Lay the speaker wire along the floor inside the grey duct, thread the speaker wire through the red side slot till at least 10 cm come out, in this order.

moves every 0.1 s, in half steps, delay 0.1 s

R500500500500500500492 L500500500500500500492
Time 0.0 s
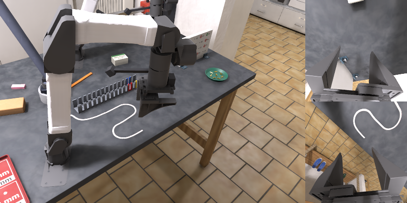C540 R500624395498600501486499599075 L502628530499600499486501599075

R492504507501500495500 L497500479496510498500
R480508517503502489486 L493502446494528494487
R463514524505500481500 L491506405489548493500
R446514530507498470489 L493508364484566493490
R442514532508496463500 L497508341480576491500
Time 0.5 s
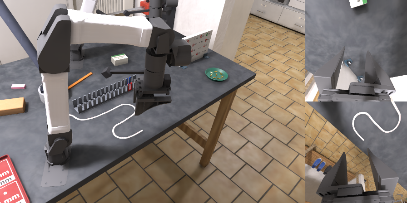C540 R496626397500600501485499599045 L501630523498600498497502600045

R442518532509496462492 L500514334478580490491
R445524533509496464500 L502514333478580487500
R447532532509496469494 L505512331479580485494
R444534534507496473500 L508514327481580484500
R442534535507498477500 L509520326482580485500
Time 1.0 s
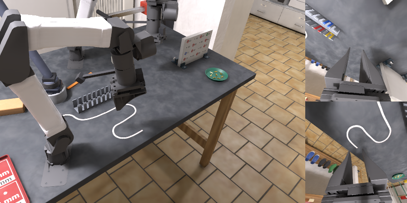C540 R482630402517598507477497597029 L500632493500599488544511589030

R443532537506498480500 L511528325486580485500
R442534535506500482500 L510534328489580486500
R437536536503500486500 L503540330496582486500
R431542537503500489497 L495546333502586487497
R431548537499500491500 L490552336506588487500
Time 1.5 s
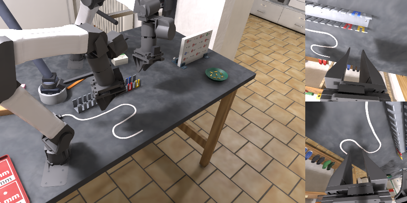C540 R468636408525596511469497595029 L500636461500598482581511557030

R435554535497502495500 L484558339508586486500
R446552530497504495500 L481556360507576489500
R459546525497506495500 L484548388508564490500
R474536518 L490536429508546493500
R487524513500508496500 L495522465507530496500
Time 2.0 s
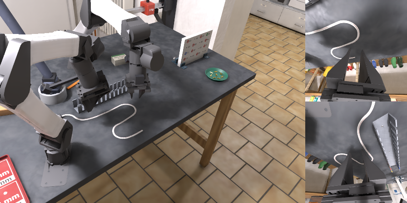C540 R455645413525596510463500593026 L497644431500598482599503515027

hold
L502512511
hold
R502508499499502498496 L504514507505504501496
R501522497496496505500 L508526505509504499500
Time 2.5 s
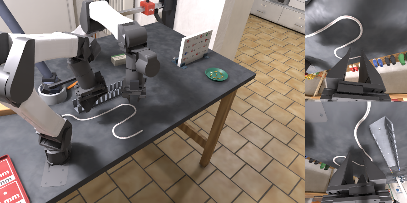C540 R454646414526596510466500594026 L496645428500599483600501506025

R498542497493486516494 L513544506514508496500
R495560496491480524500 L513566511519510496500
R495572499492480526500 L510584520522510498500
R494566506496482521500 L509580518521510499500
R494552513 L506562513513508499500
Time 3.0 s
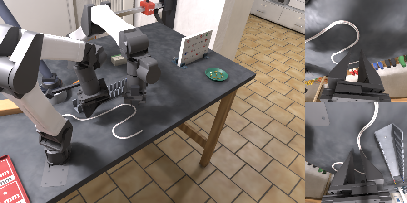C540 R454652413519598505462502593020 L497649429501599488600499503023

R498538515 L508544505
R498530513 L506532499
R500524507 L505528497501504497500
R499522505 L505526497
R499520503
